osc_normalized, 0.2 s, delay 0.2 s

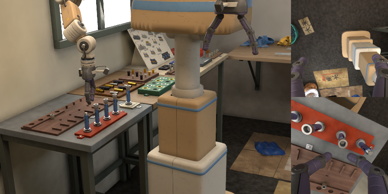R 135 -392 114, 1 0 -100, 90 44 1, 30, tips 0 -24 146, 0 23 146. L 294 285 415, 0 0 -100, 0 -100 0, 126, tips 0 75 146, 0 -74 147. Base. Camera 1383 713 641, -79 -53 -30, -54 84 -3

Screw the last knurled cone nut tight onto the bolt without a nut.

[0.011, -0.062, -0.018, 0.002, 0.003, 0.227, 0.52, 0.000, 0.000, 0.000, 0.000, 0.000, 0.000, 0.000, 0.000, 0.000, 0.000, 0.000, 0.000, -1.00, 0.000, 0.000, 0.000, 0.000, 0.000, 0.000, 0.000, 0.000, 0.000]
